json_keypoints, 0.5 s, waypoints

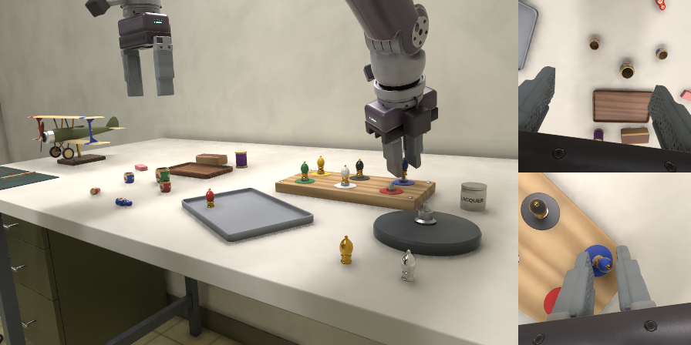R 721 -134 52, 45 14 -88, 82 -45 34, 25. L 485 234 188, 0 0 -100, 0 100 0, 94. Camera 103 -427 188, 68 70 -21, 71 -71 -4
{"right": {"points": [667.4, -150.7, 158.4, 702.5, -123.7, 44.6, 739.5, -144.1, 60.1]}, "left": {"points": [485.2, 234.0, 308.4, 484.9, 291.0, 188.4, 484.9, 177.0, 188.5]}}

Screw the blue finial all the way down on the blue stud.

{"right": {"points": [669.8, -148.0, 160.1, 705.1, -146.0, 43.2, 738.0, -122.0, 62.2]}, "left": {"points": [485.0, 234.0, 308.5, 484.9, 291.0, 188.5, 484.9, 177.0, 188.5]}}
